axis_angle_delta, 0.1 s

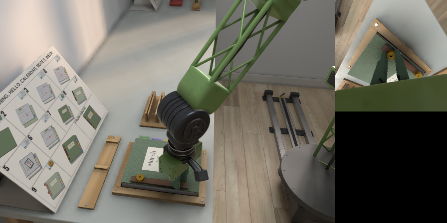R 944 155 41, 0 1 -100, 88 48 0, 19. Base. Camera 1116 551 659, -25 -72 -64, -95 32 1

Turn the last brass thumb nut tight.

position: 0.0 0.0 0.0; rotation: 0.00 0.00 -1.00 20.0; gripper: 0.0
base: 0.0 0.0 0.0
